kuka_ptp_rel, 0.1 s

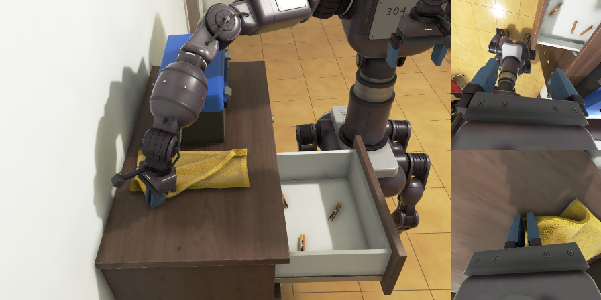R joints 81 77 -113 49 -63 51 -149, 622 -729 188, 10 -22 -97, -73 -68 8, 9. L joints 104 29 -60 107 -78 101 -79, 451 -83 460, -1 0 -100, 0 -100 0, 94. Torso joints 227. Camera 1298 -493 949, -75 -5 -66, -1 100 -6

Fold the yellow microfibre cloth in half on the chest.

R: PTP_REL {A1 0.00, A2 0.11, A3 0.01, A4 0.09, A5 -0.03, A6 -0.03, A7 -0.02}
R: GRIP(7.5)
